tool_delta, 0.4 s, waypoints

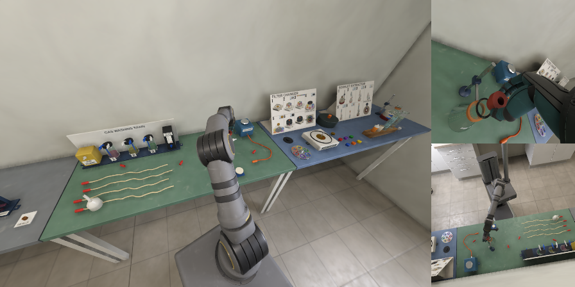R 79 531 672, 0 100 0, 42 0 91, 32, tips 11 15 104, 17 59 105, 3 59 105. Base. Camera 723, 0 68 73, 100 0 0

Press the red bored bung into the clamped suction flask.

R503492522500500500485t502514498i500493498m500495498 B500500500
